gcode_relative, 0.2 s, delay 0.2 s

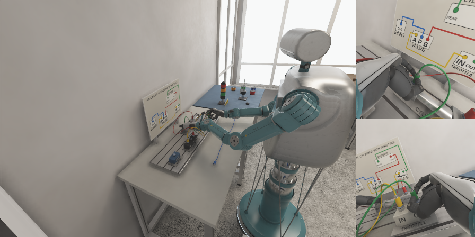R 569 -148 924, 53 79 -31, 84 -45 31, 2, tips 21 34 106, 23 57 107, 7 45 63. L 683 32 924, 69 -54 -47, -64 -77 -6, 2, tips 19 -34 107, 18 -58 108, 7 -45 62. Base. Camera 139 937 1589, 48 -73 -49, -86 -50 -9

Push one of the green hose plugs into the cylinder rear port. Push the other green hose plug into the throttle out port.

T1 G91 G1 X0.0 Y0.0 Z0.0 A0.0 B0.0 C0.0 S0.0
T2 G91 G1 X0.4 Y-0.1 Z-2.0 A0.0 B0.0 C0.0 S0.0
T2 M100 (thumb) 0.1 6.7 3.8
T2 M100 (index) -2.1 -7.0 6.0
